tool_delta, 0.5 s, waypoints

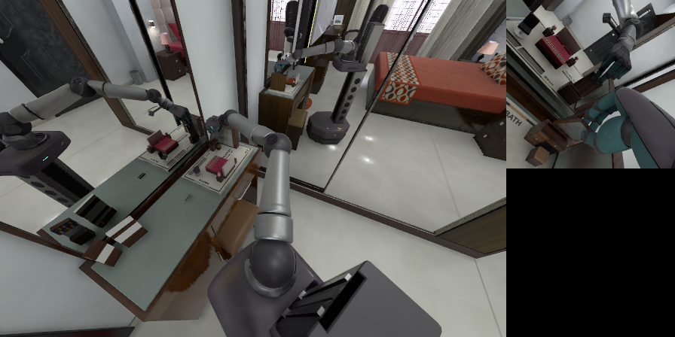R -241 616 840, -13 92 37, -90 -27 35, 1, tips 14 37 125, 23 54 125, 6 52 125, -10 43 56, -22 41 51. Base. Head -38 48. Camera 775, 0 75 66, 100 0 0

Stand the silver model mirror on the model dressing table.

R502501499501501500499t499514495i499493498m499490494r500500500l500500500 B500500500 E500500
